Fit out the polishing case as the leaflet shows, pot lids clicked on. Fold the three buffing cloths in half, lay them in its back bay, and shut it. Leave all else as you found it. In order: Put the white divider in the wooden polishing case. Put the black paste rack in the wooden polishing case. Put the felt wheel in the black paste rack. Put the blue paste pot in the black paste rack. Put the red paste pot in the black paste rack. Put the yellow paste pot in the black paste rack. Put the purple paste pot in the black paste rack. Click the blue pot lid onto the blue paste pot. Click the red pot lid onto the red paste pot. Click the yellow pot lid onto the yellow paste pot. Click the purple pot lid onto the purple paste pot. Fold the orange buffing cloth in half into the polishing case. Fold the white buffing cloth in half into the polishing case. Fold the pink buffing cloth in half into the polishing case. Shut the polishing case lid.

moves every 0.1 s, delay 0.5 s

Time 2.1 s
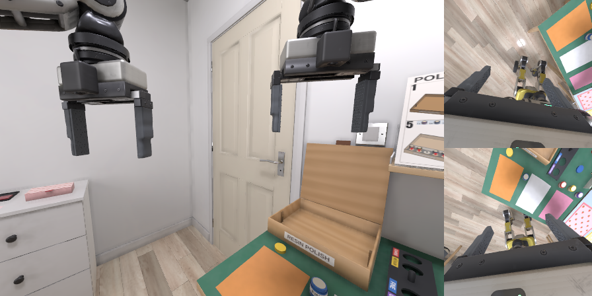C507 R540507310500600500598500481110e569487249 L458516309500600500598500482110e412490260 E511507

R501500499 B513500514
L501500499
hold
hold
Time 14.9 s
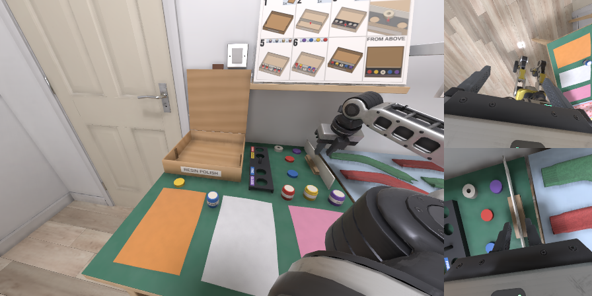C531 R597582367508591541598500481030e615547278 L410506240500600500574500567110e420480174 E458530

hold
R499500500500500500470
hold
hold
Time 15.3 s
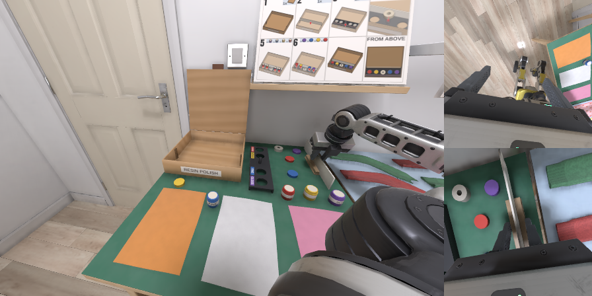C531 R598590371508591541598500481030e615547280 L410506240500600500574500567110e420480174 E458530

hold
hold
hold
R500492500
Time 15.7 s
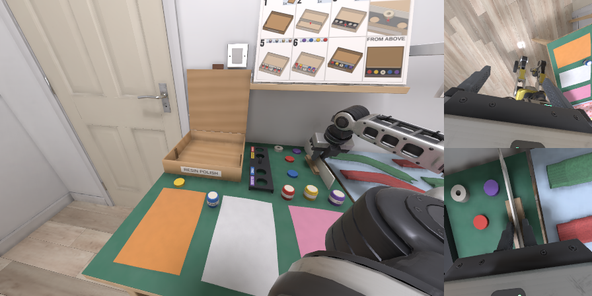C531 R598590371508591541598500481005e615547280 L410506240500600500574500567110e420480174 E458530

R500483500
R498475500
R494471499500499500500e499499505
R484475499500493500500e498503507
R473482499501487500500e498502507
R464490498500484500500
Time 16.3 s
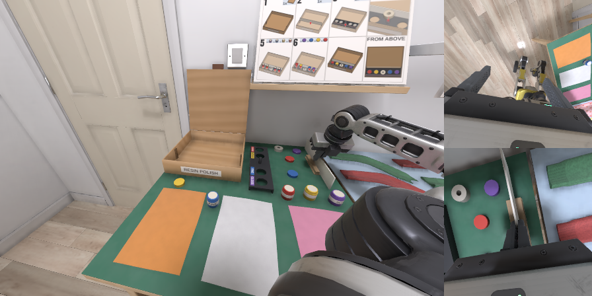C531 R598589371508591541598500481003e615547280 L410506240500600500574500567110e420480174 E458530

R459494497500483500500
R457495497500482501500
R457496497500482501500
R457496497500482500500
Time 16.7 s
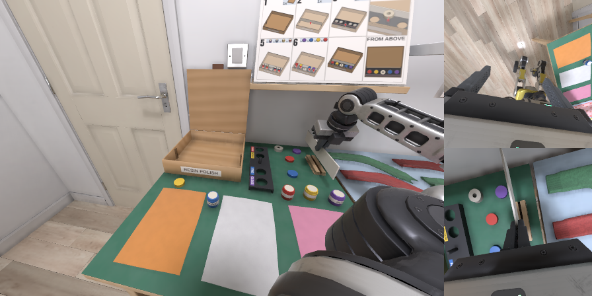C531 R594577371506591541599500486003e614547282 L411506240500600500574500567110e420480174 E458530

R458495496500482500500
R458495496500482501500
R458496497500482501500e491500520
R457497498500482500500e489499523
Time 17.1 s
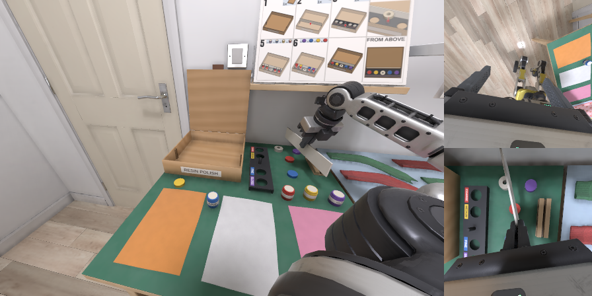C531 R577574369495591542599500512003e613546286 L410506240500600500574500567110e420480174 E458530

R457497498500482500500e488497523
R458497500500483500500e486496524
R458498502500483500500
R456500504500482501500
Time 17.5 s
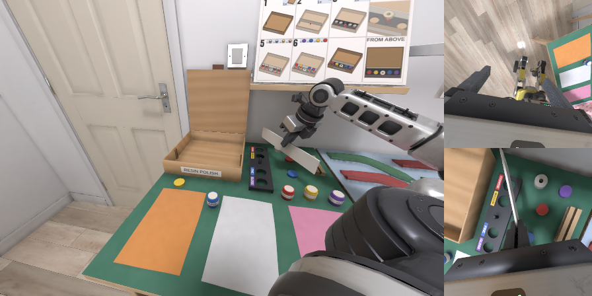C530 R558572368483591539592500539003e610545293 L410506240500600500574500567110e420480174 E458530

R454501505500482501500
R454502507500482500500
R455503508501482500500
R455503509501483500500
